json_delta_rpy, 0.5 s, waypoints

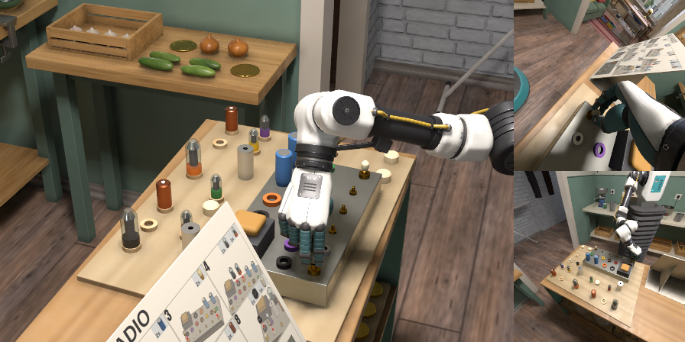R 495 -284 99, -1 0 -100, 44 90 -1, 6, tips 14 36 124, 24 58 126, 6 56 125, -10 40 59, -21 39 54. Base. Camera 799 662 882, -18 -83 -53, -98 22 0

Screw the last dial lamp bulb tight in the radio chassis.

{"arm": {"position": {"x": 0.4, "y": 1.0, "z": 0.3}, "rotation": {"roll": 0.1, "pitch": -0.2, "yaw": -64.2}, "grip": 0.00, "thumb": {"thumb_x": 2.5, "thumb_y": 14.6, "thumb_z": -5.0}, "index": {"index_x": -2.0, "index_y": -8.9, "index_z": -3.0}, "middle": {"middle_x": 0.0, "middle_y": -6.0, "middle_z": -3.0}, "ring": {"ring_x": -1.0, "ring_y": 1.7, "ring_z": -2.4}, "little": {"little_x": -0.2, "little_y": 1.7, "little_z": -2.1}}, "base": {"forward": 0.0, "left": 0.2, "turn_left": 0.0}}
